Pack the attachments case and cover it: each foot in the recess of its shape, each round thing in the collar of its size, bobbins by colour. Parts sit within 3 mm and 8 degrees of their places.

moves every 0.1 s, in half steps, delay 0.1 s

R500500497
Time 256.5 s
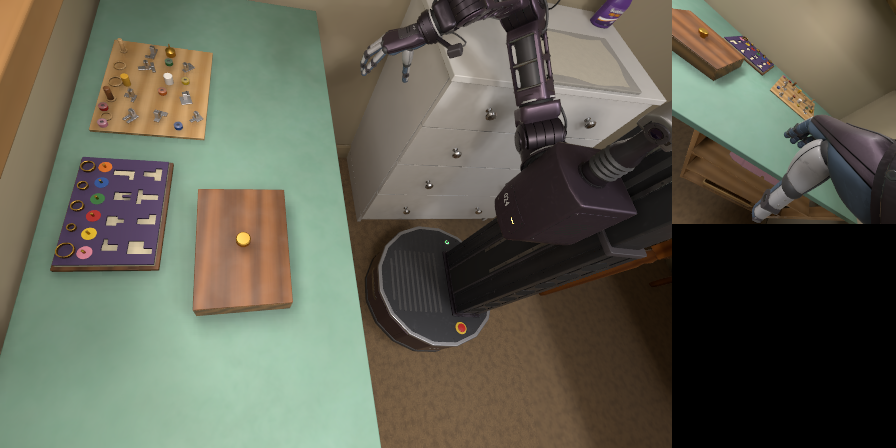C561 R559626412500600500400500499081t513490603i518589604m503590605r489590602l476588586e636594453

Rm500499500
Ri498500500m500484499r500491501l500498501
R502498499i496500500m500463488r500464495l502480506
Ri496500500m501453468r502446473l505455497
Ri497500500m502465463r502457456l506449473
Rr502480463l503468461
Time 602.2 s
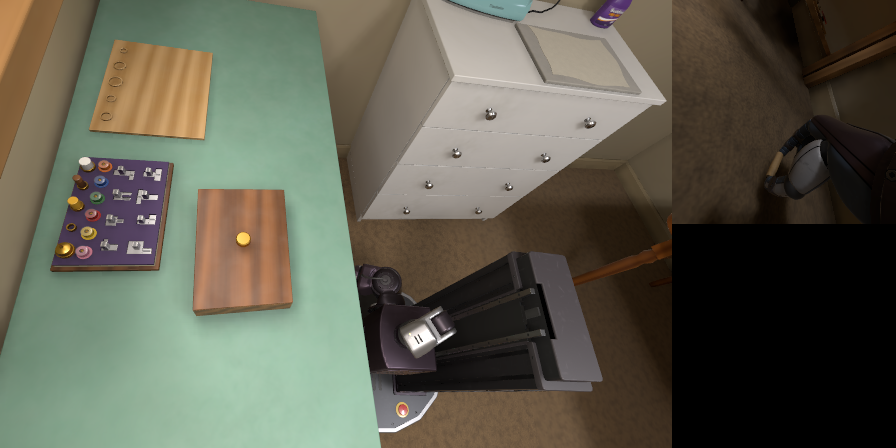C561 R488863281471594519442498419020t512515604i512558606m506537557r492535551l482534546e532777340

R501534502e509524486
R500528500e508520487
R500522500e507516490
R500514500e507512493
R500510500e504508495
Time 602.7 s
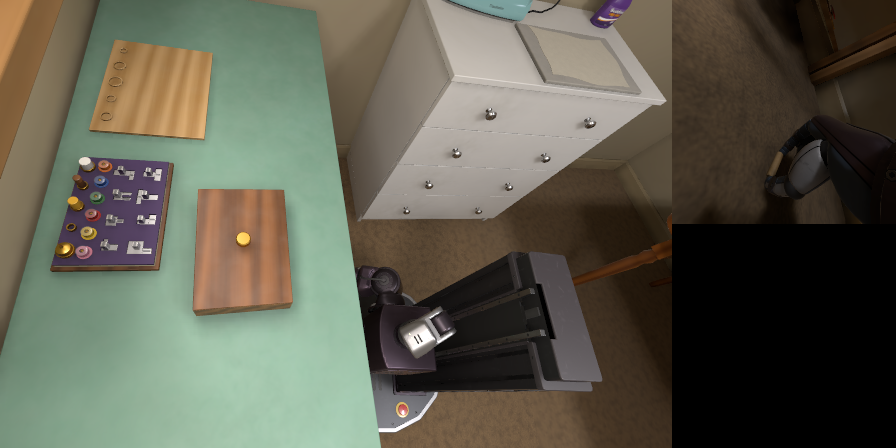C561 R488870282471594519442498419020t512515604i512558606m506537557r492535551l482534546e534783337

Re502504496
R500502500
hold
hold
hold
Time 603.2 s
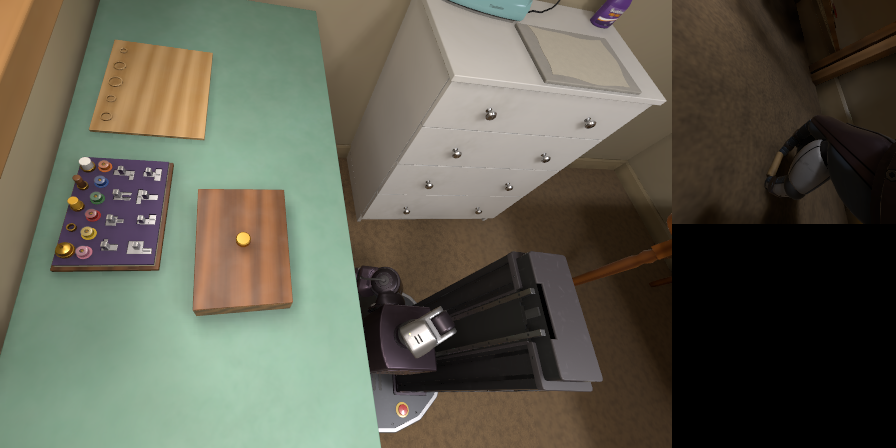C561 R488871281471594519442498419020t512515604i512558606m506537557r492535551l482534546e535784336

R500500500t500503500i500497500
Rt501500500i500499500
Rt500498500i500502500
Rt500495500i500504500
Rt500494500i500508500m500500502r500500501l500500501
Rm500500503r500499502l500499502
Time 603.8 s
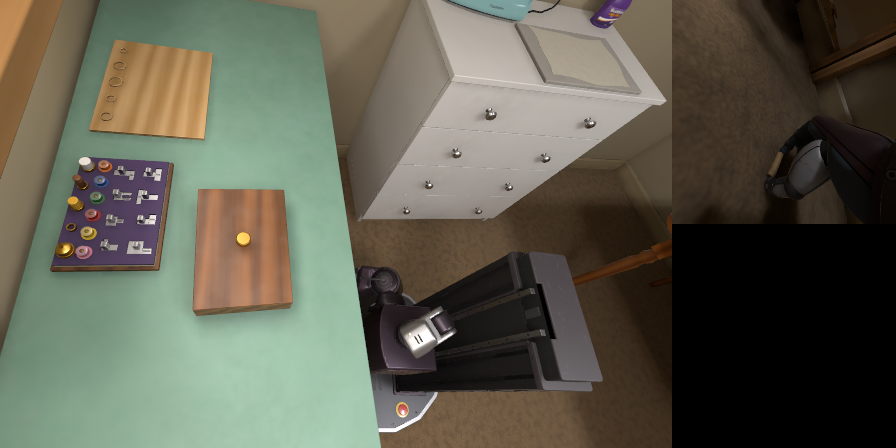C561 R488871281471594519442498419022t512514604i512560606m506537557r492535551l482534546e535784336

Rt501495500m500500504r500499503l500499503
Ri500501500m500500504
Rr500500502l501499502
Rl500500501
R500502500t501499500r500500501l500500501
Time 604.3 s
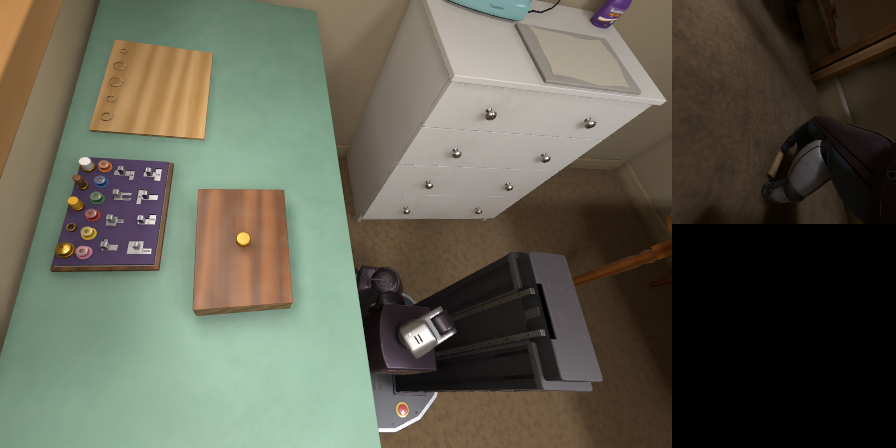C561 R488871281471594519442498419031t512508604i512567606m506537562r492534555l482533549e535784336

Rr500500501l500500501
Rt501500500
hold
Rt502501500
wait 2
R503502500498504501500t501506500i500493499
R503502500498508501500
hold
R502502499t501505500i500495500
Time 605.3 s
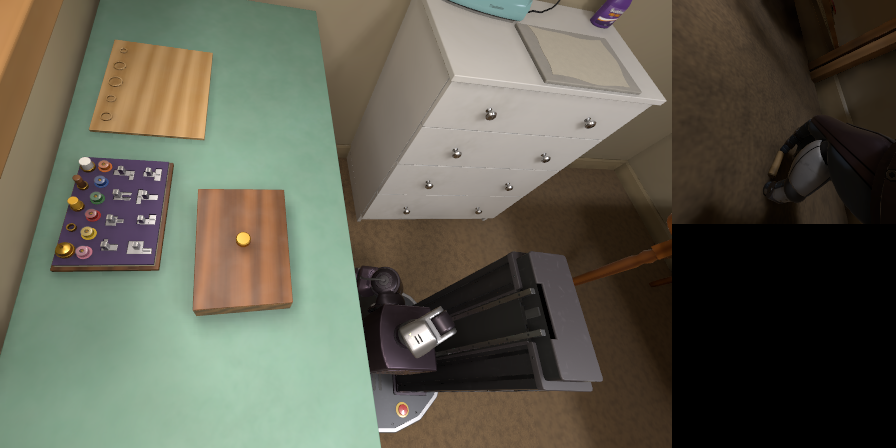C561 R488872282471594519439498421026t511510604i512561605m506537562r492534555l482533550e535784336

Rt502505500
Rt502501500i500496500
Ri500495500
hold
Ri500495500
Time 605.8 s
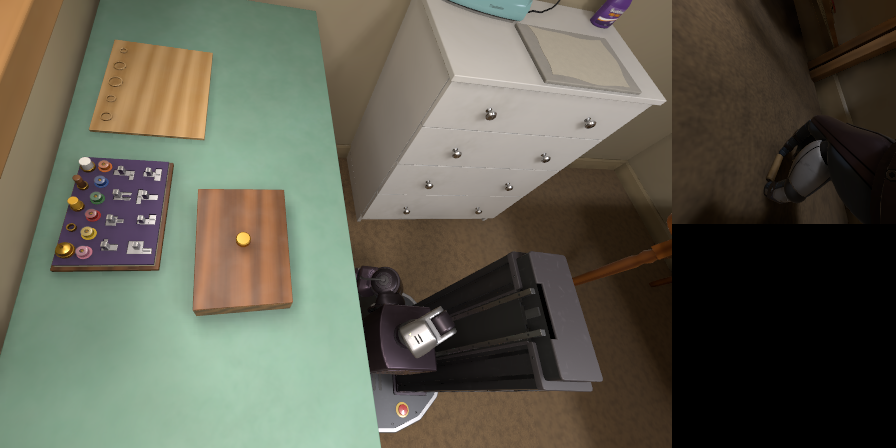C561 R488872282471594519439498421024t511510604i512556605m506537562r492534555l482533550e535785336

Ri501494500
Ri501493500
Rt501503500i500496499
Rt501508500i501493498m500500499r500500499l500500499
Rm500500497r500500498l501500498
